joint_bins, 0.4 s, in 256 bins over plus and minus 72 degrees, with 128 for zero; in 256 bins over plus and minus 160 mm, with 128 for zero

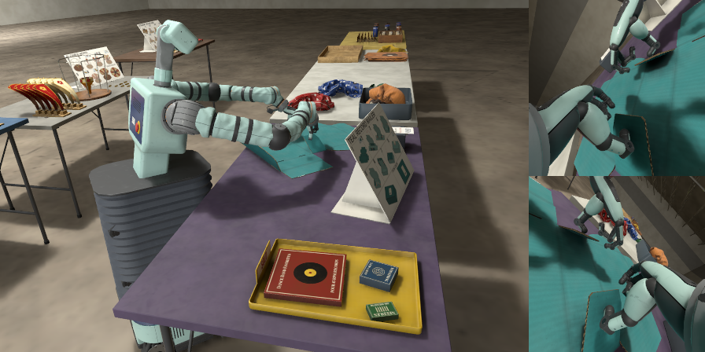R joints 75 42 -52 75 82 -53 18, 689 -89 47, 14 13 -98, 75 63 19, 29, tips 13 11 91, 13 67 92, 5 37 63. L joints 82 38 -61 72 79 -49 24, 690 35 48, 15 -12 -98, -74 65 -19, 29, tips 13 -11 90, 13 -67 91, 5 -37 62. Torso joints 154. Base. Camera -257 -1576 698, 38 82 -43, 89 -45 -6

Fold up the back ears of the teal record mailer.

128 122 124 123 117 128 140 90 128 128 128 128 128 128 128 128 128 128 120 125 120 120 126 139 90 128 128 128 128 128 128 128 128 128 128 128 128 128
